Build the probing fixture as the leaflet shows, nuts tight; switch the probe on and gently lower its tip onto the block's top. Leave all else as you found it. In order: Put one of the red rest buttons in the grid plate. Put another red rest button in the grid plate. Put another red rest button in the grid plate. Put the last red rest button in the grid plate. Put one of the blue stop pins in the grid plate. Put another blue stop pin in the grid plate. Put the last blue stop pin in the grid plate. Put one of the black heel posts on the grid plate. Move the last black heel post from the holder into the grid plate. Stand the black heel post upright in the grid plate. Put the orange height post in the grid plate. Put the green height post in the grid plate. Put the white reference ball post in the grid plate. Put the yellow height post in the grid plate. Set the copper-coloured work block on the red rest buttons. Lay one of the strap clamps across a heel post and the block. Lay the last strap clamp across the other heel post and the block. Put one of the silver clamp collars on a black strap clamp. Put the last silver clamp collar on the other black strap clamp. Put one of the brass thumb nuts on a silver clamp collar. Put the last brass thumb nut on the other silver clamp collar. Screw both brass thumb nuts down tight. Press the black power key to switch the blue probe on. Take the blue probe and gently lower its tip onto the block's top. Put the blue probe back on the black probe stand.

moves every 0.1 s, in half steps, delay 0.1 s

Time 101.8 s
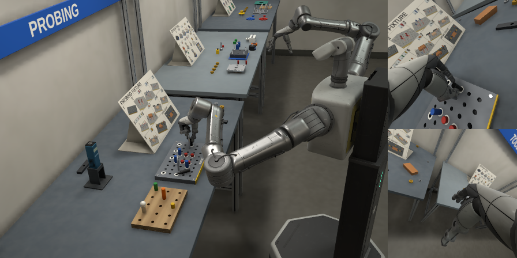C529 R613678781500600500418500558104t509490633i525612635m507613635r489613631e718652753 L485736651500600500563500423010t516467634i517431636m507452570r489454562e515711547

L501496499t500501500m500503506r500501506
L501482499t499505500i499496500m500503505r500501505
L501464493t500502500i500499500m500502505r500502505
L503456470497502506500t500504500i500497500r500501503
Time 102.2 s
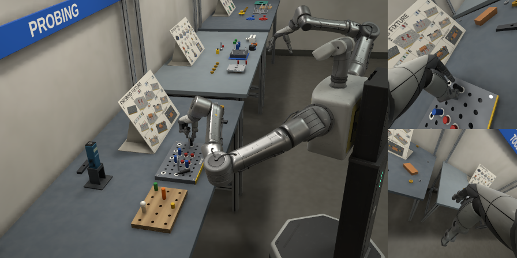C529 R613678781500600500418500558104t509490633i525612635m507613635r489613631e718652753 L485733651500600500563500423013t515470634i516428636m507455577r489456570e514709547

L501454442492506512500t500501500i500500499
L500460419488510516500t500504500i500496500m500499501
L501468406488512519500t500501500i500499500m500499501
L501476401488512519500t500504500i500496500m500499501
